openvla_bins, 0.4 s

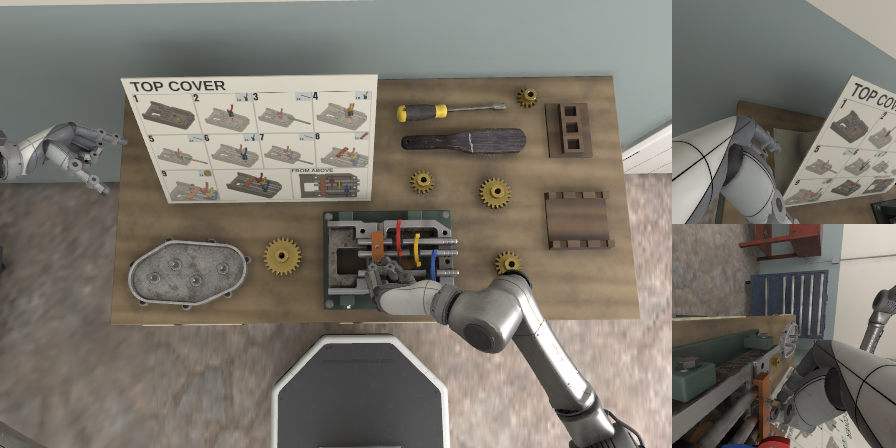R 84 74 952, -26 -61 75, -94 34 -5, 0, tips 17 41 135, 17 63 136, 7 47 74, -11 44 66. L -402 -111 931, 83 36 43, 1 77 -64, 73, tips 9 9 133, 17 -111 135, 7 -47 80, -11 -44 71. Base. Camera 1051, -1 -18 -98

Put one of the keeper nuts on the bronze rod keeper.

128 129 132 128 128 128 0 128 128 128 128 128 128 128 128 128 128 128 128 128 128 128 128 128 128 178 128 128 128 128 128 128 128 128 128 128 128 128 128 128 128
